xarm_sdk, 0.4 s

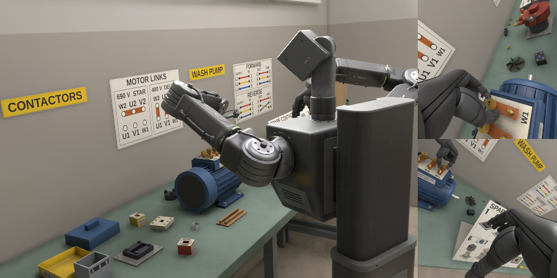R 382 -267 302, 0 0 -100, 100 0 0, 81, tips 13 -10 103, 18 89 104, 3 90 105, -11 90 102, -24 88 86. L 605 -14 199, -1 0 -100, -96 28 1, 12, tips 13 -22 104, 13 -57 106, 6 -36 57, -8 -34 51, -18 -33 47. Base. Camera -687 822 599, 82 -52 -23, -55 -84 -7
right.set_servo_cartesian([381.8, -266.5, 301.6, -179.9, 0.0, 90.0])
right.set_gripper_position(850)
right.move_thumb(12.6, -10.4, 103.3)
right.move_index(17.7, 89.0, 104.3)
right.move_middle(3.3, 89.6, 105.3)
right.move_ring(-10.5, 89.9, 102.2)
right.move_little(-23.7, 87.9, 85.8)
left.set_servo_cartesian([605.0, -14.2, 199.1, 179.2, 0.0, -106.0])
left.set_gripper_position(127)
left.move_thumb(13.1, -22.2, 104.2)
left.move_index(12.8, -57.4, 105.5)
left.move_middle(5.8, -36.3, 56.8)
left.move_ring(-8.3, -34.1, 51.2)
left.move_little(-17.9, -33.5, 46.5)
base.move(0.0, 0.0, 0.0)

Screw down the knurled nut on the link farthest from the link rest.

right.set_servo_cartesian([382.3, -266.2, 301.6, -179.9, 0.1, 90.0])
left.set_servo_cartesian([606.7, -13.7, 199.7, 179.8, 0.2, -49.8])
left.set_gripper_position(130)
left.move_thumb(13.3, -22.3, 104.3)
left.move_index(12.8, -56.8, 105.7)
left.move_middle(5.0, -36.1, 61.9)
left.move_ring(-8.3, -34.1, 53.3)
left.move_little(-18.2, -33.8, 48.1)
